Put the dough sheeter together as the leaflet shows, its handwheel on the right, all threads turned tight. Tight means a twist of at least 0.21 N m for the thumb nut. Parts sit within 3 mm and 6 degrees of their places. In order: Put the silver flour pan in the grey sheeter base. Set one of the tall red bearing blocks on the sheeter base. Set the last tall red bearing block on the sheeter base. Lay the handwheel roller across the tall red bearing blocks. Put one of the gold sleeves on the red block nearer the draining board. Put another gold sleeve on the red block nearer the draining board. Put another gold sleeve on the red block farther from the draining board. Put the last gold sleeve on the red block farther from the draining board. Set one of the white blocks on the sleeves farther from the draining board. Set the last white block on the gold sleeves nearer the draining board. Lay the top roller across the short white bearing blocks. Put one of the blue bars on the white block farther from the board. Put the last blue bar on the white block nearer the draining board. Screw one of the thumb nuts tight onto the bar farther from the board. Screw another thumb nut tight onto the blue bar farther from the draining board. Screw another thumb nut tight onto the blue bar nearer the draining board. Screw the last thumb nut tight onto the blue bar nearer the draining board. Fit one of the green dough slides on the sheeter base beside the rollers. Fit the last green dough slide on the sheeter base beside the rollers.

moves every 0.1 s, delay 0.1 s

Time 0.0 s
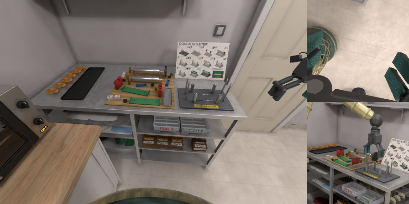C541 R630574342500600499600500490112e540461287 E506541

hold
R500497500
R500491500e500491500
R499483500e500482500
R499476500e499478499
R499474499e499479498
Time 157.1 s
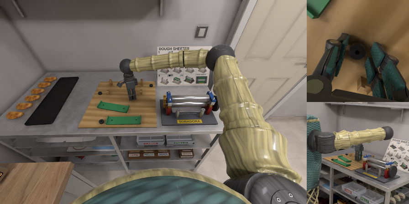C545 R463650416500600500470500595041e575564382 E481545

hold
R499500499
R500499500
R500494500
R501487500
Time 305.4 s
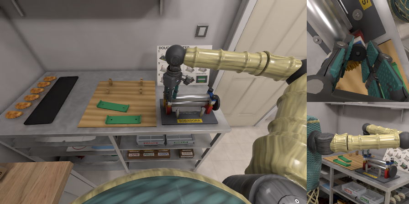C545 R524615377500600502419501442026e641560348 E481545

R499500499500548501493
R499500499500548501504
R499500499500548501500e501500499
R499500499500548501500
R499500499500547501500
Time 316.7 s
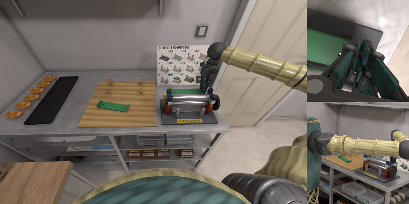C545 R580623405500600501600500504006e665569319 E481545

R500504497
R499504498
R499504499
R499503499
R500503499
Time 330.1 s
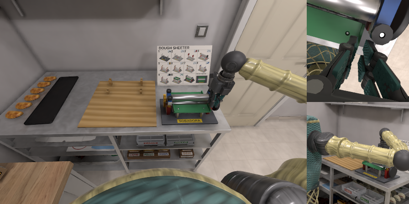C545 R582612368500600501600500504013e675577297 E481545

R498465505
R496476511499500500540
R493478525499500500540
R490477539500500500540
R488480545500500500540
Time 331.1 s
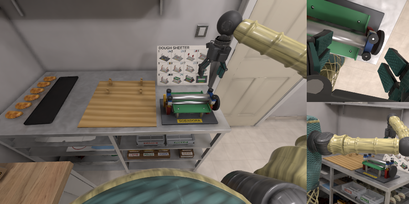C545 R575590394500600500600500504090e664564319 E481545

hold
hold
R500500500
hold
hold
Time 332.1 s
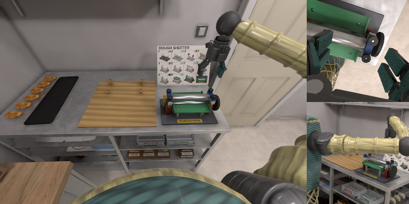C545 R575590394500600500600500504090e665564319 E481545

done
